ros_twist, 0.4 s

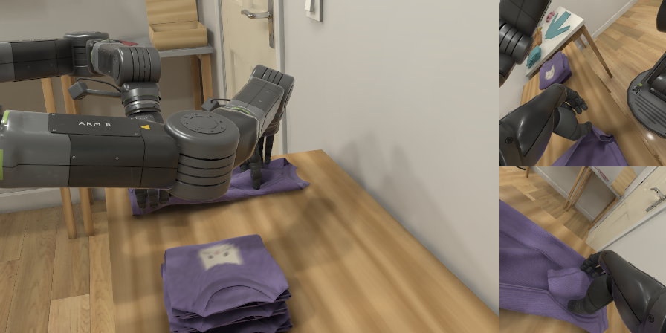R 589 63 19, 0 -1 -100, 17 99 -1, 67, tips 17 4 124, 21 85 126, 4 86 125, -12 80 121, -27 82 110. L 355 -23 59, 1 6 -100, 17 98 6, 24, tips 15 -27 125, 21 -66 125, 4 -67 125, -13 -66 121, -28 -69 110. Base. Camera 147 -993 489, 36 86 -37, 91 -40 -5

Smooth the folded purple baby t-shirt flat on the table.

right_twist: {linear: {x: 0.000, y: 0.000, z: 0.000}, angular: {x: 0.00, y: 0.00, z: 0.00}}
right_gripper: {position: 0.064}
right_thumb: {thumb_x: 0.000, thumb_y: 0.000, thumb_z: 0.000}
right_index: {index_x: 0.000, index_y: -0.002, index_z: 0.000}
right_middle: {middle_x: 0.000, middle_y: 0.000, middle_z: 0.000}
right_ring: {ring_x: 0.000, ring_y: 0.000, ring_z: 0.000}
right_little: {little_x: 0.000, little_y: 0.000, little_z: 0.000}
left_twist: {linear: {x: 0.005, y: 0.030, z: 0.010}, angular: {x: -0.08, y: 0.02, z: -0.01}}
left_gripper: {position: 0.024}
left_thumb: {thumb_x: -0.001, thumb_y: -0.001, thumb_z: -0.002}
left_index: {index_x: 0.000, index_y: 0.000, index_z: 0.000}
left_middle: {middle_x: 0.000, middle_y: 0.000, middle_z: 0.000}
left_ring: {ring_x: 0.000, ring_y: 0.000, ring_z: 0.000}
left_little: {little_x: 0.000, little_y: 0.000, little_z: 0.000}
cmd_vel: {linear: {x: 0.000, y: 0.000}, angular: {z: 0.000}}
